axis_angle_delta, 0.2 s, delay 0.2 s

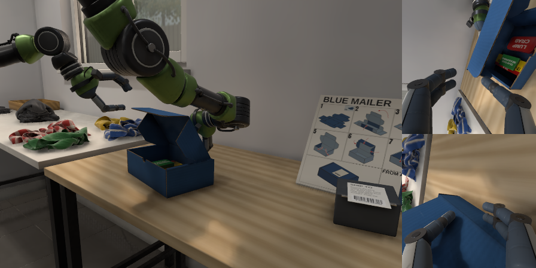R 591 38 92, 4 64 -76, 49 -68 -55, 49, tips 0 -34 145, 12 33 147, -12 33 147. L 400 126 256, 92 -2 -40, -39 -26 -88, 45, tips 0 31 145, 12 -31 146, -12 -31 146. Base. Camera 77 -726 330, 58 79 -21, 81 -59 1

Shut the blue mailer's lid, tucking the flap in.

right position: -0.2 0.4 0.0; rotation: 0.07 0.76 -0.64 3.9; gripper: 5.1; thumb: 0.0 -0.1 0.1; index: 0.0 0.0 0.0; middle: 0.0 0.0 0.0
left position: 4.9 -6.5 2.0; rotation: 0.92 0.25 -0.28 13.1; gripper: 4.5; thumb: 0.0 -0.1 0.0; index: 0.0 0.0 0.0; middle: 0.0 0.1 0.0
